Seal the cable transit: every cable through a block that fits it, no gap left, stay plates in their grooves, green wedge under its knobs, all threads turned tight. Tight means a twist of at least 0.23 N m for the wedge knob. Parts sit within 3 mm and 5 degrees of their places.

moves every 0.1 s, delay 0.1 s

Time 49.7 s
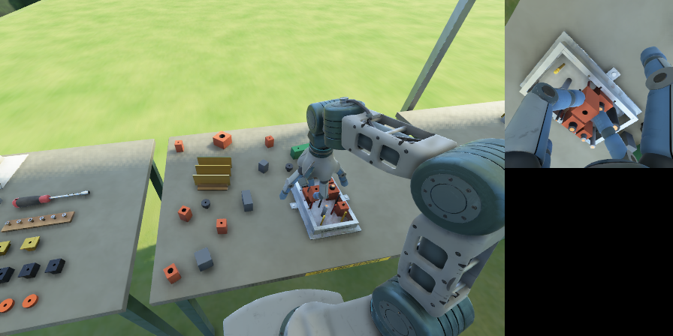C546 R547634360509600502481500598024t500479656i598500655m500522656r402500656e566551294

R500506499
R500506499
R500506500
R500506501
R500505500
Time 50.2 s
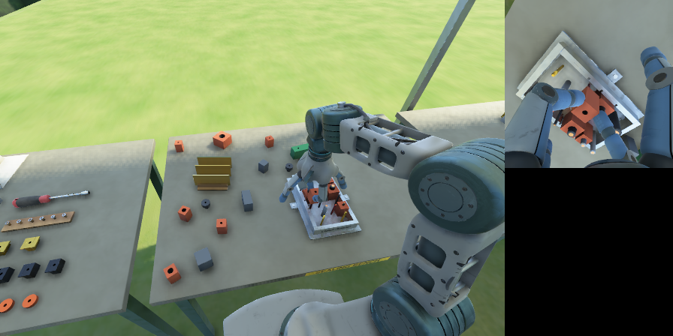C546 R547638360510600501481500598024t500479656i598500655m500522656r402500656e566552295

R500505500
R500506500
R500506500e498504500
R500506500
R500505500
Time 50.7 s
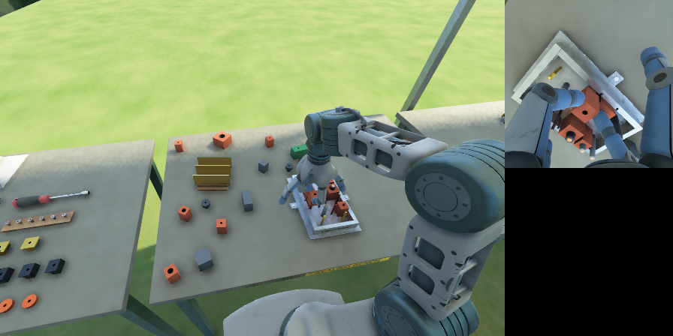C546 R547641360510600502481500598024t500479656i598500655m500522656r402500656e565553296

R500506500
R500506500
R500506500
R500505500
R500505500
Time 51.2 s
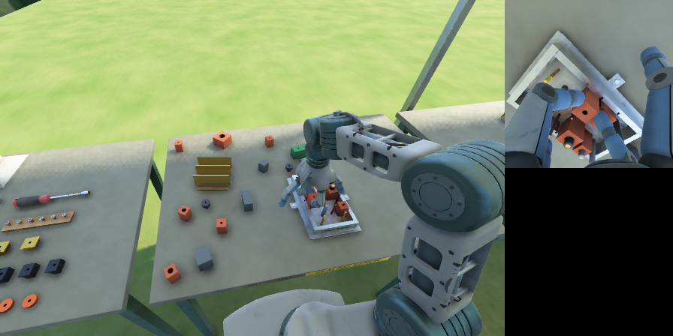C546 R548644360510600501481500598024t500479656i598500655m500522656r402500656e565553296

hold
hold
hold
R500498500t500507497m500489495
R500496500500499500500t500502499m500497499
R500492501500497500500t500499500m500501500
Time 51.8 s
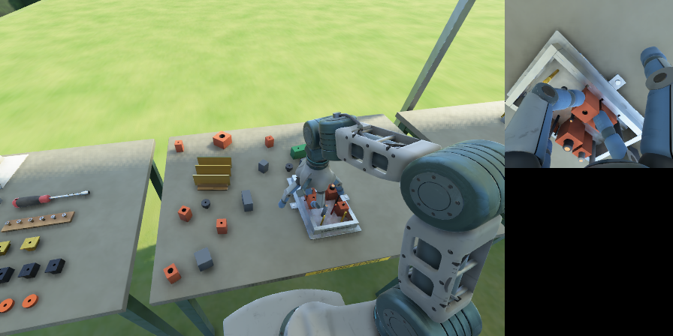C546 R547645360509600502481500598024t500479656i598500655m500522656r402500656e565553296

R499488502500493500500t500496500m500503500
R498486506499484500500t500494500i502500499m500505500r498500499
R496488511499476500500t500480500i512500493m500519500r487500493
R495491516498471500500t500479501i515500491m500521501r482500489
R493493520499468500500i519500488r483500489
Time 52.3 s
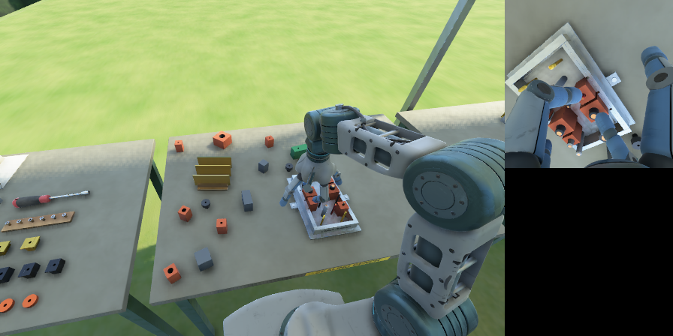C546 R546639363509600503455501589049t500465657i603500652m500533657r396500653e565553298

R492495523499467500500i512500492r486500490
R492497525499467500500i508500495r490500492
R492498527500468500500i506500495r493500494
R491499529501468500500i506500495
R489499531501467500500r498500498
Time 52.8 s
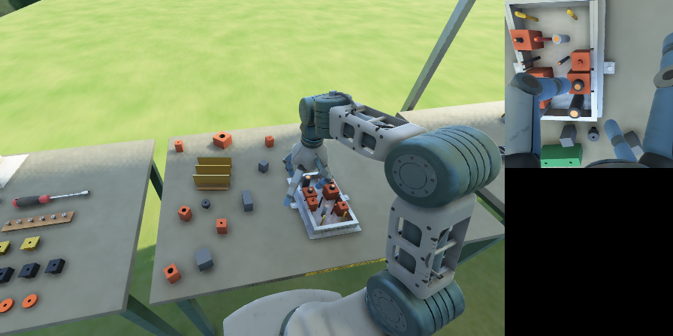C546 R542637376506600505413502549072t500454658i621500641m500546658r378500640e562555308

R488500535501467500500e492512526
R487500540502467500500r499500499
R486500544503468500500
R483500552504470500500
R481500557504473500500
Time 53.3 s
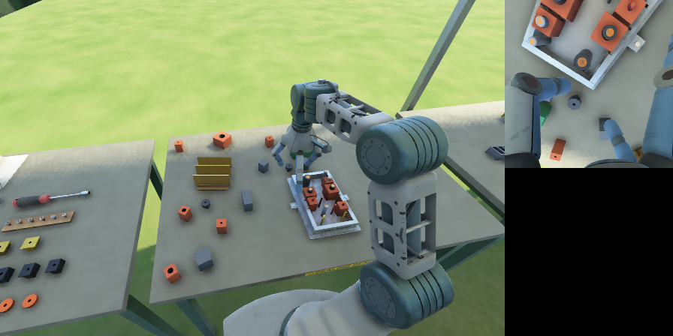C546 R535636397501600510400502491072t500454658i624500638m500546658r376500638e556561326

R480500559505478501500
R480500560505483502500
R481501560505489503500e485529547
R481503559505493503500e483531547
R483508552505497503500e484529540
